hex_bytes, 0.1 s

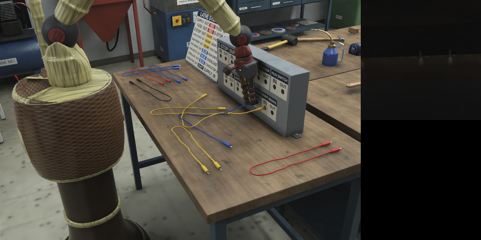R 248 635 1312, 18 98 7, 37 0 -93, 11. Base. Camera 716, -3 47 88, 100 7 0

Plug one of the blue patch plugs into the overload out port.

8078018008007F2803CDC800800800
